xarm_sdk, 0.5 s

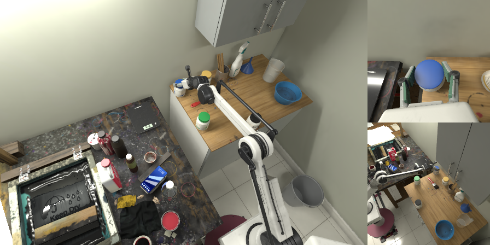R 1081 -19 99, 74 15 -66, 20 -98 0, 69. Base. Camera 242 457 1101, 45 -30 -84, -45 -89 7
arm.set_servo_cartesian([1080.6, -18.7, 99.1, 179.8, -48.9, 11.9])
arm.set_gripper_position(462)
base.move(0.0, 0.0, 0.0)

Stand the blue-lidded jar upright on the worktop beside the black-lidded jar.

arm.set_servo_cartesian([1079.7, -18.6, 149.6, 179.8, -49.1, 11.9])
arm.set_gripper_position(397)
base.move(0.0, 0.1, 0.0)
